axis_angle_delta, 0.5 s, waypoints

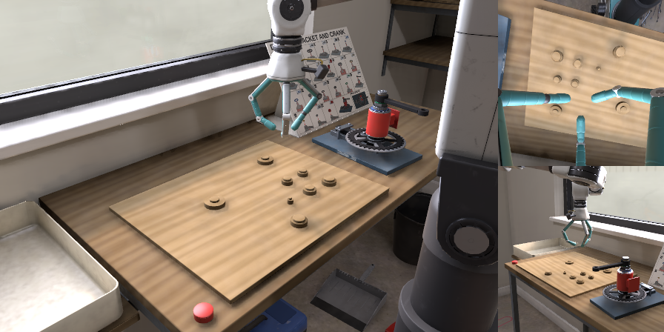R 410 -334 132, 0 0 -100, 51 86 0, 41, tips 0 -27 168, 23 13 168, -24 13 167. Base. Camera 13 477 532, 46 -76 -46, -86 -52 0

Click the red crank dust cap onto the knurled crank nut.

position: 2.1 14.7 -2.7; rotation: 0.00 -0.01 1.00 36.9; gripper: 4.1; thumb: 0.0 0.0 0.0; index: 0.0 0.0 0.0; middle: 0.0 0.0 0.0
base: 0.0 0.0 0.0
